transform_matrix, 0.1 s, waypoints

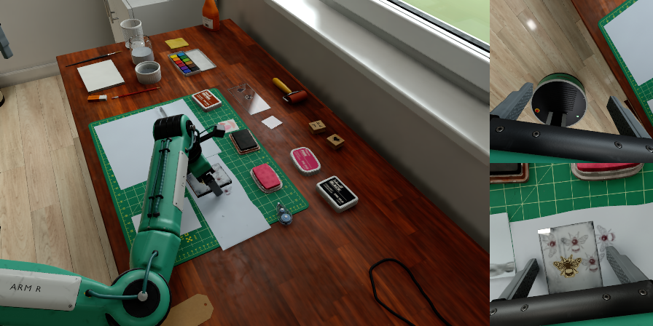R 614 -550 19, 25 -23 -94, -65 -76 1, 100. L 587 -22 324, 0 0 -100, 0 -100 0, 110. Camera 29 -838 746, 66 21 -72, 31 -95 0
right matrix: 0.716 -0.651 0.251 0.614 -0.610 -0.759 -0.228 -0.550 0.339 0.010 -0.941 0.019; gripper: 0.100
left matrix: 1.000 0.000 -0.001 0.587 0.000 -1.000 0.002 -0.022 -0.001 -0.002 -1.000 0.324; gripper: 0.110

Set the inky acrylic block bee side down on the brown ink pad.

right matrix: 0.716 -0.653 0.249 0.614 -0.612 -0.758 -0.228 -0.550 0.337 0.011 -0.941 0.018; gripper: 0.069
left matrix: 1.000 0.000 -0.001 0.587 0.000 -1.000 0.001 -0.022 -0.001 -0.001 -1.000 0.324
